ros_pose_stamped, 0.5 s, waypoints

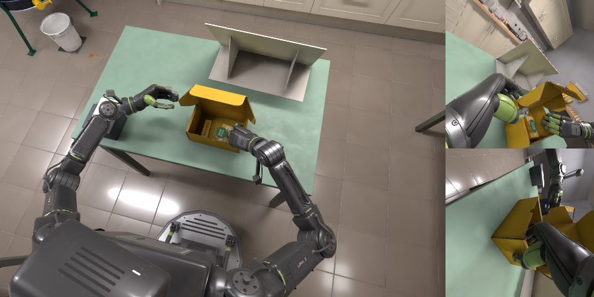R 513 -124 57, 58 0 -81, 0 100 0, 9, tips 15 33 125, 20 57 126, 4 57 125, -14 56 122, -28 55 109. L 560 142 148, -5 -99 -14, -100 5 4, 28, tips 15 -25 125, 21 -68 126, 4 -68 125, -13 -69 121, -27 -71 109. Base. Camera 165 -174 909, 32 12 -94, 24 -97 -4
right_pose: {position: {x: 0.5129, y: -0.1240, z: 0.0570}, orientation: {x: 0.003, y: 0.952, z: 0.001, w: 0.307}}
right_gripper: {position: 0.0094}
right_thumb: {thumb_x: 0.0145, thumb_y: 0.0328, thumb_z: 0.1246}
right_index: {index_x: 0.0203, index_y: 0.0573, index_z: 0.1255}
right_middle: {middle_x: 0.0037, middle_y: 0.0572, middle_z: 0.1251}
right_ring: {ring_x: -0.0136, ring_y: 0.0563, ring_z: 0.1219}
right_little: {little_x: -0.0275, little_y: 0.0546, little_z: 0.1093}
left_pose: {position: {x: 0.5597, y: 0.1423, z: 0.1476}, orientation: {x: 0.528, y: -0.539, z: 0.442, w: 0.485}}
left_gripper: {position: 0.0281}
left_thumb: {thumb_x: 0.0148, thumb_y: -0.0251, thumb_z: 0.1246}
left_index: {index_x: 0.0206, index_y: -0.0684, index_z: 0.1258}
left_middle: {middle_x: 0.0039, middle_y: -0.0681, middle_z: 0.1253}
left_ring: {ring_x: -0.0127, ring_y: -0.0687, ring_z: 0.1213}
left_little: {little_x: -0.0272, little_y: -0.0708, little_z: 0.1094}
base: {forward: 0.0000, left: 0.0000, turn_left: 0.000}

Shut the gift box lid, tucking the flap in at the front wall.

right_pose: {position: {x: 0.5092, y: -0.1246, z: 0.0667}, orientation: {x: 0.019, y: 0.951, z: -0.005, w: 0.308}}
right_gripper: {position: 0.0348}
right_thumb: {thumb_x: 0.0145, thumb_y: 0.0210, thumb_z: 0.1245}
right_index: {index_x: 0.0213, index_y: 0.0712, index_z: 0.1256}
right_middle: {middle_x: 0.0037, middle_y: 0.0711, middle_z: 0.1250}
right_ring: {ring_x: -0.0129, ring_y: 0.0718, ring_z: 0.1211}
right_little: {little_x: -0.0277, little_y: 0.0735, little_z: 0.1096}
left_pose: {position: {x: 0.6004, y: 0.1471, z: 0.1735}, orientation: {x: 0.450, y: -0.601, z: 0.363, w: 0.552}}
left_gripper: {position: 0.0274}
left_thumb: {thumb_x: 0.0149, thumb_y: -0.0249, thumb_z: 0.1243}
left_middle: {middle_x: 0.0038, middle_y: -0.0680, middle_z: 0.1253}
left_little: {little_x: -0.0272, little_y: -0.0709, little_z: 0.1094}
base: {forward: -0.0002, left: 0.0000, turn_left: 0.000}
